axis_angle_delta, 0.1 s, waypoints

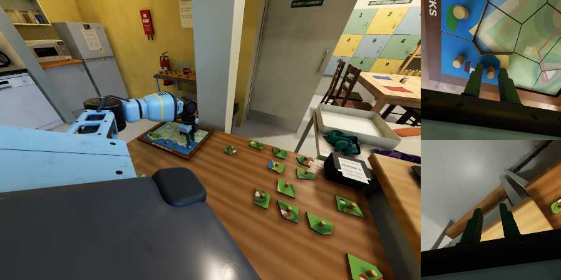R 385 -365 241, 0 0 -100, 0 100 0, 30. L 421 630 35, 0 0 -100, 87 50 0, 27. Base. Head 56 38. Camera 167 71 513, 45 65 -61, 83 -56 0

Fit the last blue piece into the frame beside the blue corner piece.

right position: 0.0 0.1 0.0; rotation: 0.24 0.96 0.14 0.1
left position: 0.0 0.0 0.1; rotation: 0.95 0.21 -0.22 0.6; gripper: 3.2
base: 0.0 0.0 0.0
head: -0.9 0.2
